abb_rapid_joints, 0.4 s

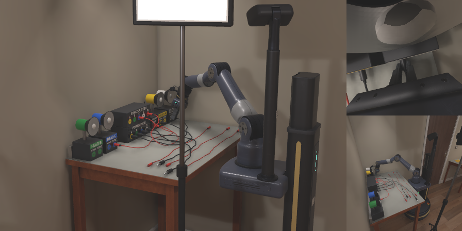R joints 35 60 43 15 60 -41, 653 -356 835, 37 1 -93, 1 -100 0, 14. Torso joints 382. Base. Camera -653 2156 1563, 45 -86 -25, -89 -46 0
MoveAbsJ [35.1,59.9,42.9,14.8,59.9,-41.2], vmax, fine, tool0;
g_MoveTo 14.5;
Set_torso [382.4];
Set_base [0.0,0.0,0.0];

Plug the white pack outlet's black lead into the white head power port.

MoveAbsJ [35.1,60.0,42.8,14.9,60.1,-41.8], vmax, fine, tool0;
g_MoveTo 29.5;
Set_base [-0.5,0.1,0.0];
